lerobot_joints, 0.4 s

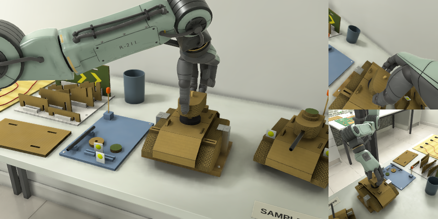R joints 76 37 70 30 -85 -52, 345 -620 1003, 0 0 -100, 93 -36 0, 78, tips 19 7 149, 31 104 150, 8 105 150, -13 52 68. Torso joints 759. Camera -388 -559 1354, 88 1 -47, 2 -100 2
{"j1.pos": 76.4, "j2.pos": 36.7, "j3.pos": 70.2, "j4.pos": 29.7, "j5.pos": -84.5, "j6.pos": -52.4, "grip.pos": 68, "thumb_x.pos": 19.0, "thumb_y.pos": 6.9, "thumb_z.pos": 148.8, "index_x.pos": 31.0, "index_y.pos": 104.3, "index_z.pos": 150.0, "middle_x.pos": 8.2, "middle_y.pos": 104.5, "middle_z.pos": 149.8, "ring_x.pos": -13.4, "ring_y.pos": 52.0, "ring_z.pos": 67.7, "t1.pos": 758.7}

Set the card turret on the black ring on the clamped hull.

{"j1.pos": 76.6, "j2.pos": 36.3, "j3.pos": 68.2, "j4.pos": 30.4, "j5.pos": -82.6, "j6.pos": -53.6, "grip.pos": 55, "thumb_x.pos": 19.5, "thumb_y.pos": 22.8, "thumb_z.pos": 148.6, "index_x.pos": 29.8, "index_y.pos": 95.3, "index_z.pos": 150.0, "middle_x.pos": 8.2, "middle_y.pos": 96.5, "middle_z.pos": 149.2, "ring_x.pos": -13.3, "ring_y.pos": 52.1, "ring_z.pos": 67.7, "t1.pos": 758.6}
